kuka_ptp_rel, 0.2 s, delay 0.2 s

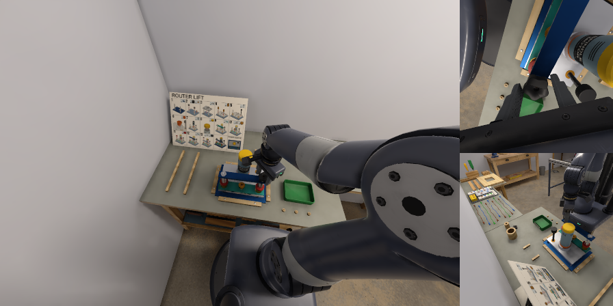R joints -16 8 116 0 56 -114, 330 79 172, 0 0 -100, 76 65 0, 47. Torso joints 528. Base. Head 9 52. Camera 15 165 707, 61 9 -79, 15 -99 0

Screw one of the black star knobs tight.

PTP_REL {A1 -0.04, A2 -0.18, A3 0.03, A4 -0.04, A5 0.03, A6 -12.92}
GRIP(7.3)
